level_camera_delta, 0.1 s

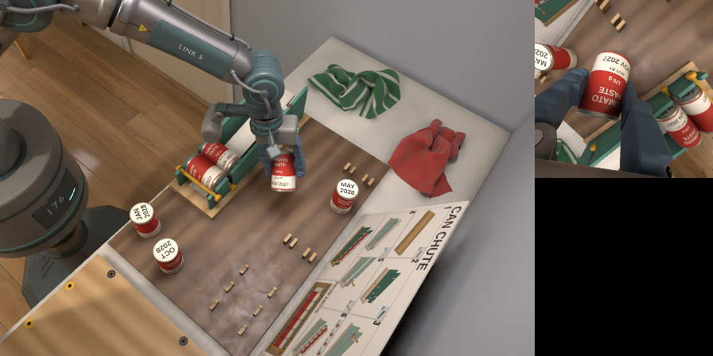R 47 748 468, 13 98 -14, -98 15 11, 53. Base. Camera 885, 4 86 51, 100 -5 0

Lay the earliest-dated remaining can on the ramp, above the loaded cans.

R473491523470479494490 B500500500
